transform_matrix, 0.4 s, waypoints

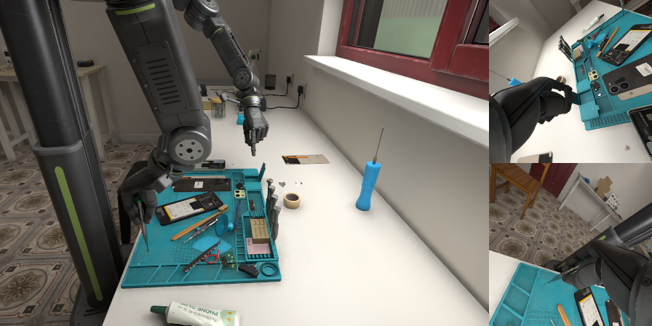R 121 -416 849, -3 0 -100, -86 51 3, 2, tips 12 32 104, 20 46 106, 5 47 106, -8 34 52, -18 34 47. L 421 -119 842, -6 0 -100, -13 99 1, 0, tips 28 -65 79, 24 -89 104, 5 -33 54, -8 -32 49, -18 -31 46. Base. Camera 189 -866 1180, 25 86 -45, 96 -26 2
right matrix: -0.514 -0.857 -0.034 0.121 -0.858 0.514 0.002 -0.416 0.016 0.030 -0.999 0.849; gripper: 0.002; thumb: 0.012 0.032 0.104; index: 0.020 0.046 0.106; middle: 0.005 0.047 0.106; ring: -0.008 0.034 0.052; little: -0.018 0.034 0.047
left matrix: -0.990 -0.126 -0.057 0.421 -0.126 0.992 0.003 -0.119 0.056 0.010 -0.998 0.842; gripper: 0.000; thumb: 0.028 -0.065 0.079; index: 0.024 -0.089 0.104; middle: 0.005 -0.033 0.054; ring: -0.008 -0.032 0.049; little: -0.018 -0.031 0.046
base: 0.000 0.000 0.000

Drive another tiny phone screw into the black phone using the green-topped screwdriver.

right matrix: -0.513 -0.858 -0.033 0.120 -0.858 0.513 0.008 -0.416 0.010 0.032 -0.999 0.843; gripper: 0.000; thumb: 0.012 0.037 0.103; index: 0.020 0.044 0.105; middle: 0.005 0.044 0.105
left matrix: -0.991 -0.125 -0.057 0.421 -0.125 0.992 0.004 -0.120 0.056 0.011 -0.998 0.842; index: 0.024 -0.092 0.102
base: 0.000 0.000 0.001
